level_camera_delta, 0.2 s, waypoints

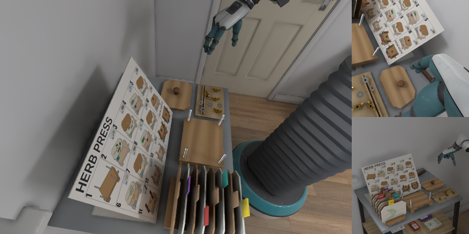R 191 340 572, 0 100 0, -88 0 -47, 96, tips 15 -12 123, 23 105 124, 6 106 125, -10 40 69, -21 38 62. Base. Camera 608, 6 80 59, 100 -8 0

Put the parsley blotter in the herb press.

R489498498495504502482t500512501i500485501m500488500r500501497l500501498
